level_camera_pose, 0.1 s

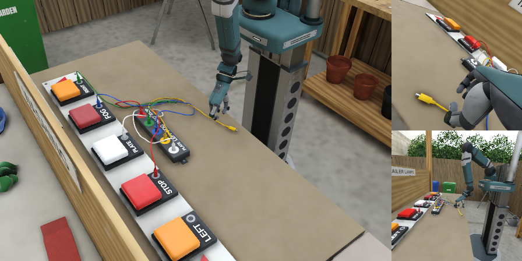R 94 957 1147, 12 99 -8, -66 2 -75, 13, tips 17 27 106, 17 67 108, 7 44 74. Base. Camera 1005, 0 67 74, 100 0 0
R523739537512599492434502425013t500500500i500500500m500500500 B500500500

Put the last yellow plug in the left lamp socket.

R525744536515598490432503427014
